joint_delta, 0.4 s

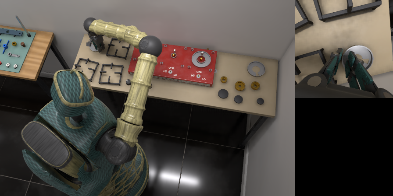R joints 114 -15 72 89 -65 -68 -77, 517 397 853, 0 0 -100, 14 99 0, 20. Torso joints 507. Base. Camera -60 -636 2482, 27 31 -91, 63 -77 -8

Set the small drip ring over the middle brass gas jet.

R496497492501496509501500 B500500500
